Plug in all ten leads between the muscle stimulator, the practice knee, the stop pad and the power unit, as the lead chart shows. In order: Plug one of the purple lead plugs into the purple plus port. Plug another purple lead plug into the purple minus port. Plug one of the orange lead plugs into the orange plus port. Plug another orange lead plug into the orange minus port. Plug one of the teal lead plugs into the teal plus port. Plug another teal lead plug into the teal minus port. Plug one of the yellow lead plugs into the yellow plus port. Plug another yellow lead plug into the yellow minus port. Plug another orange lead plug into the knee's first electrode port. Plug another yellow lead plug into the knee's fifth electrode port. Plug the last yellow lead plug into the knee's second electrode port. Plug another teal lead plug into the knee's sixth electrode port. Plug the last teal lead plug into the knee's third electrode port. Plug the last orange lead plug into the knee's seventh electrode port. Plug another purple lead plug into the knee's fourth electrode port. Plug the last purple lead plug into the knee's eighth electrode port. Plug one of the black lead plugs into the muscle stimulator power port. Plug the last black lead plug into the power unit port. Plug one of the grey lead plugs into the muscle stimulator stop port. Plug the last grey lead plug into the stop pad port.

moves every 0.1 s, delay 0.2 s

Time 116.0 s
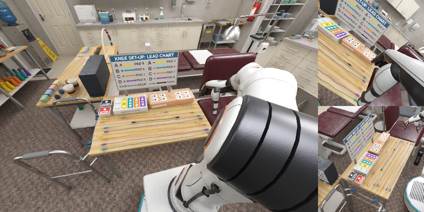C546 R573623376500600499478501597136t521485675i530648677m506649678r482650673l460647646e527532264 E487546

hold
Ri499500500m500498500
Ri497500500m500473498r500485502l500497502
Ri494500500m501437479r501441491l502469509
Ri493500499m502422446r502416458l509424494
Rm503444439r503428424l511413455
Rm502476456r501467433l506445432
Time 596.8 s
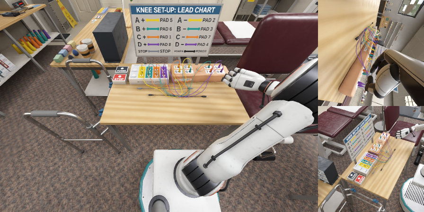C554 R615626397505539592400494508002t525549655i525584657m509562605r486557593l470555584e574542288 E500555

R500476500e499479499
R500472499e498477498
R499476499e499478499
R499477499e499479500
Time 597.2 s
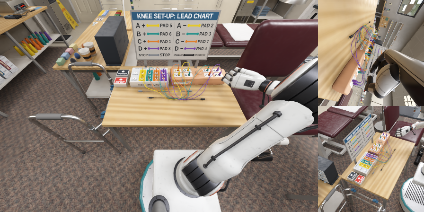C554 R615625397505539592400494508002t525549655i525584657m509562605r486557593l470555584e574542288 E500554

R499480500e500480500
R500479500e500480500
R500481499e501480500
R499479499e500479500
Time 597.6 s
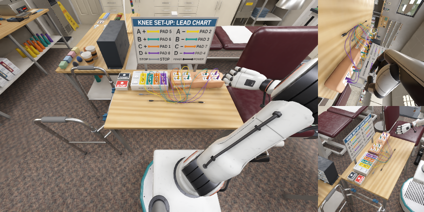C554 R615624397505539592400494508002t525549655i525584657m509562605r486557593l470555584e574541288 E500554

R499478499e500479500
R499478500e500479500
R499479499e500480500
R499479499e500480500
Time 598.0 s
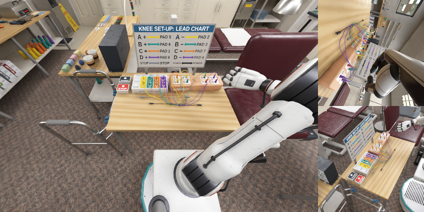C554 R615624397505539592400494508002t525549655i525584657m509562605r486557593l470555584e574541288 E500554

R500480499e500480500
R500480500e500480500
R499479500e500480500
R499478500e500479500
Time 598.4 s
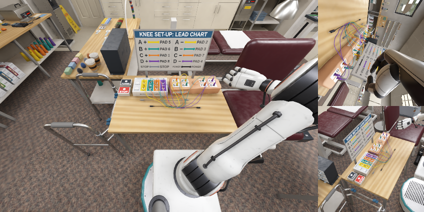C554 R615625397505539592400494508002t525549655i525584657m509562605r486557593l470555584e574541288 E500554

R499479499e500479500
R499478499e500479500
R499479499e500480500
R499480499e500480500
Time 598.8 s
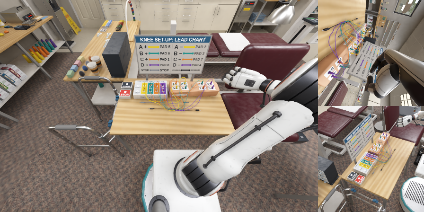C554 R615625397505539592400494508002t525549655i525584657m509562605r486557593l470555584e574542288 E500554

R500481499e501480500
R500483500e502481501
R499487500e502484502
R499493499e501491501
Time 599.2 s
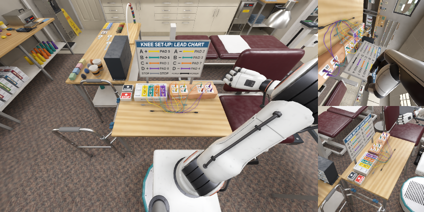C554 R615625397505539592400494508002t525549655i525584657m509562605r486557593l470555584e574540288 E500554

R499497499
hold
hold
hold
hold
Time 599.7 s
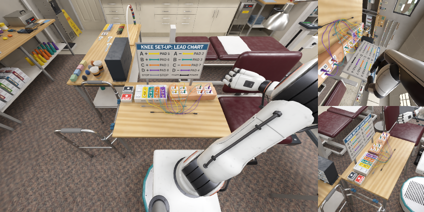C554 R615626397505539592400494508002t525549655i525584657m509562605r486557593l470555584e574541288 E500554

R492491498501499497500
R484484497501498495500
R471485496501495491500
R463492496500493487500
R464496496499492485500
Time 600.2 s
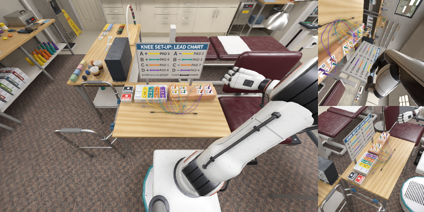C554 R613624397505538592400497506002t525549655i525584657m509562605r486557593l470555584e571539286 E500554

R469498496499491484500
R474499496500491484500
R478499497501491485500
R480500497501491484500
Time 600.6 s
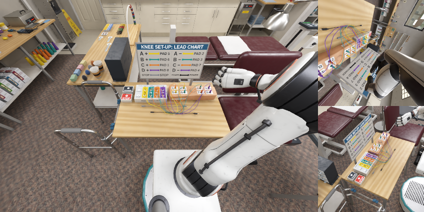C554 R597621395503538593402521494002t525549655i525584657m509562605r486557593l470555584e559533281 E500554

R481500497500491484500
R480500497500491485500
R480500497501491485500
R481501497502491485500
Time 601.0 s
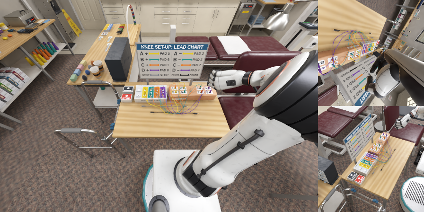C554 R588621394500536593412544483002t525549655i525584657m509562605r486557593l470555584e551531276 E500554

R481501497502490485500
R481502497501490485500
R481501497501490485500
R481501497502490486500
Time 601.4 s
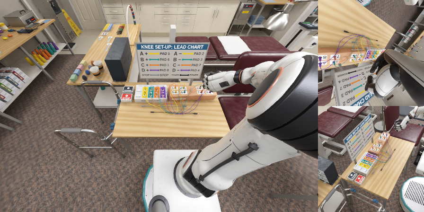C554 R579622393494534594428564473002t525549655i525584657m509562605r486557593l470555584e545529271 E500554

R482502497502490486500
R482503497502489486500
R482502497503489486500
R483503497503489487500
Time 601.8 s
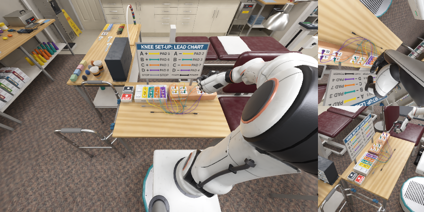C554 R570623392487533594449579466002t525549655i525584657m509562605r486557593l470555584e540529265 E500554

R482502497502489487500
R482503497502489486500
R482503497503489487500
R482504497503488487500
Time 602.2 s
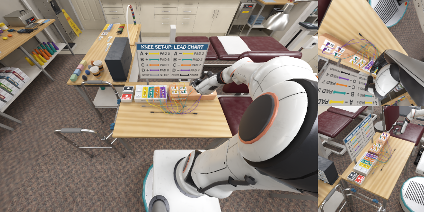C554 R562624391478532592474589463002t525549655i525584657m509562605r486557593l470555584e537529260 E500554

R483503497503488487500
R483504497503488487500
R483504498504488487500
R483505498504488488500
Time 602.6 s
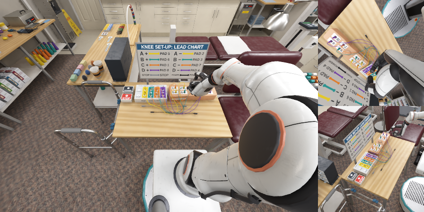C554 R554626390468533589499594465002t525549655i525584657m509562605r486557593l470555584e535529255 E500554

R483504497504488488500
R484505497503488488500
R484505498503488488500
R485506498503489489500
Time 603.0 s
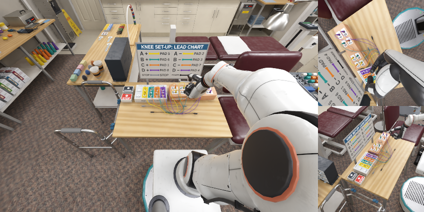C554 R546628389459535584523593473002t525549655i525584657m509562605r486557593l470555584e535529252 E500554

R486504498503490490500
R489504498503491492500
R492503499502493494500
R495501499501496497500
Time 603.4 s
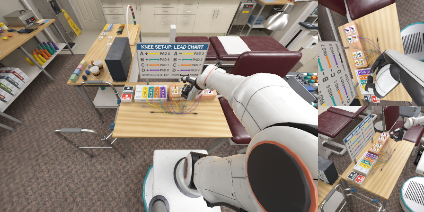C554 R538631388451539578543589483002t525549655i525584657m509562605r486557593l470555584e536530250 E500554

hold
hold
R501500500
R500500500500500500500
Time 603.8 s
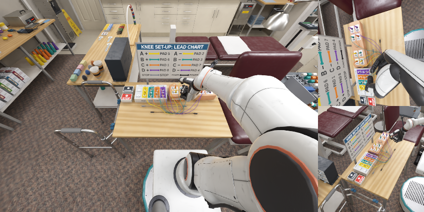C554 R536632387448540575549586488002t525549655i525584657m509562605r486557593l470555584e536530249 E500554

R496502500501497497500
R492504499502493494500
R489505498503491492500
R487506498504489491500
R485507498504488489500
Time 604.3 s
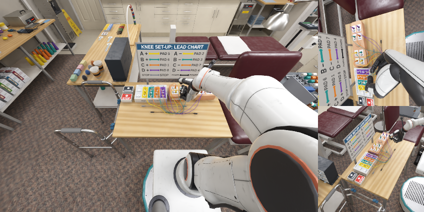C554 R534633387446541573554584492002t525549655i525584657m509562605r486557593l470555584e537530250 E500554

R484509499504487489500
R484510499504486489500
R485510499504486489500
R485510498504487489500
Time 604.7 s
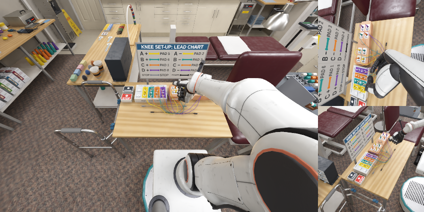C554 R528636386441546566565576506002t525549655i525584657m509562605r486557593l470555584e538529250 E500554

R484511498504487489500
R485511499504487489500
R486512499504487490500
R485513499504486490500
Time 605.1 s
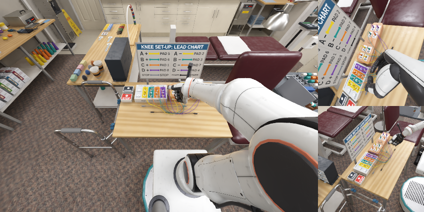C554 R521641385436553556574563525002t525549655i525584657m509562605r486557593l470555584e539529253 E500554

R485514499504486490500
R486514499503486490500
R487515499503486490500
R487516499504486490500
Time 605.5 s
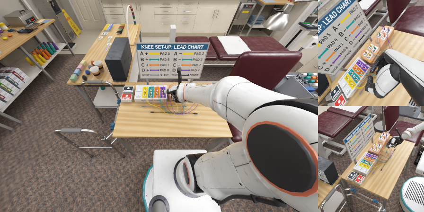C554 R513648385434561544575547547002t525549655i525584657m509562605r486557593l470555584e539529259 E500554

R487517499504486490500
R488517499504486490500
R488518499504486491500
R488519499504486491500
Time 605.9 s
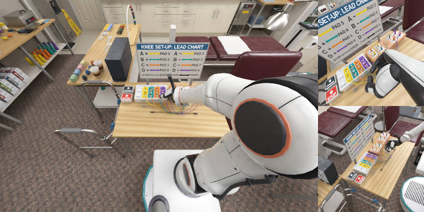C554 R507656384436570533569532565002t525549655i525584657m509562605r486557593l470555584e537529267 E500554

R489520500504485491500
R491521500505485491500
R491522500505485492500
R491523499504485492500
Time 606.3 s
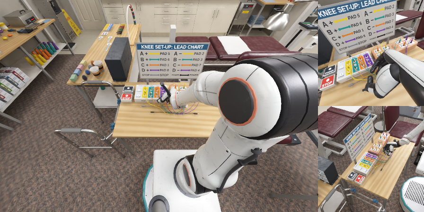C554 R502665383441577523556519581002t525549655i525584657m509562605r486557593l470555584e536530277 E500554

R491525499504485492500
R492525500505485493500
R493527500505484494500
R494531500505484494500
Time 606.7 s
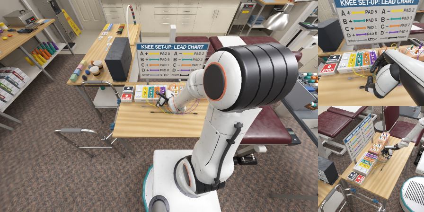C554 R498674383446583516539508592002t525549655i525584657m509562605r486557593l470555584e533533290 E500554

R495536500504485494500
R495541501502487496500
R496544500500489497500
R498536500499494498500
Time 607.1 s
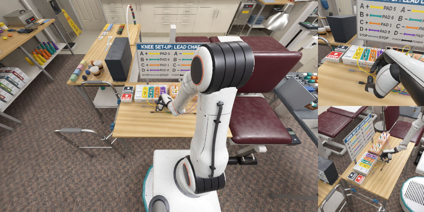C554 R495690383453588508513498599002t525549655i525584657m509562605r486557593l470555584e531541306 E500554

R501524500498498499500
R502511499
R502503499
hold
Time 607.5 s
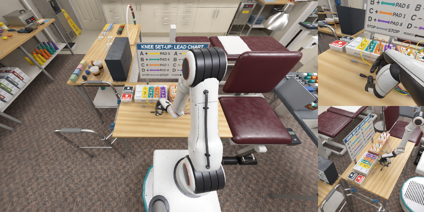C554 R493706382455589501501499600002t525549655i525584657m509562605r486557593l470555584e530551320 E500554

hold
hold
hold
hold
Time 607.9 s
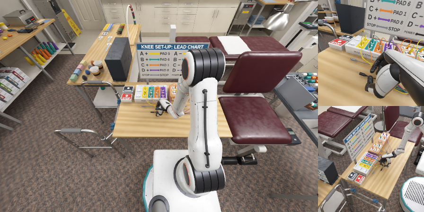C554 R494707382455589501502500600002t525549655i525584657m509562605r486557593l470555584e530552321 E500554

hold
R501499500
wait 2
R501499499
R499500499
R492505502
R484512504
R480517505500501500500
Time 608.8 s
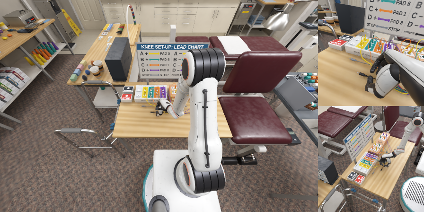C554 R493707382455589501502500600002t525549655i525584657m509562605r486557593l470555584e530552321 E500554

R482517505
R489515503
R497512501
R501507499
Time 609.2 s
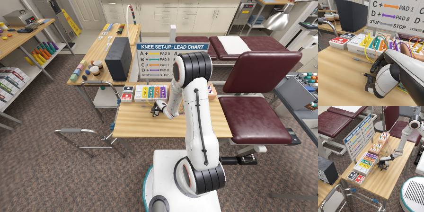C554 R486713385455589501502500600002t525549655i525584657m509562605r486557593l470555584e524558326 E500554

hold
Rt498499501
hold
Rt497499501
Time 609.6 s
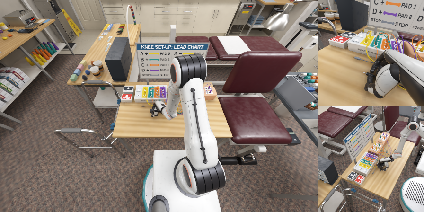C554 R485716386455589502502499600002t526550654i526584656m509562605r486557593l470555584e523560329 E500554

Rt498503501i500496501
hold
Rt498504501i500496501
Rt498499500i500500501
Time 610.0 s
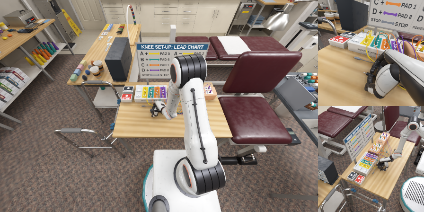C554 R485716386455589502502499600002t526550654i526584656m509562605r486557593l470555584e523560329 E500554

Rt498501499i500498499m500500499
Rt499503499i501496499m500500495r500500496l500500497
Rl501500496
Ri500497499m500500495r500500496
